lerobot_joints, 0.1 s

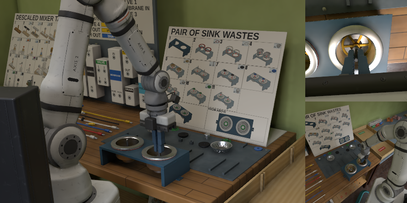R joints 32 12 137 0 32 -9, 353 -184 85, 1 0 -100, -40 -92 0, 7. Torso joints 512. Camera -828 -525 618, 92 27 -29, 27 -96 -5
{"j1.pos": 32.2, "j2.pos": 11.5, "j3.pos": 136.5, "j4.pos": 0.2, "j5.pos": 31.5, "j6.pos": -8.9, "grip.pos": 6, "t1.pos": 511.8}

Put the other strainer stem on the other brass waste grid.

{"j1.pos": 32.2, "j2.pos": 12.2, "j3.pos": 136.8, "j4.pos": 0.2, "j5.pos": 30.6, "j6.pos": -8.9, "grip.pos": 3, "t1.pos": 511.8}
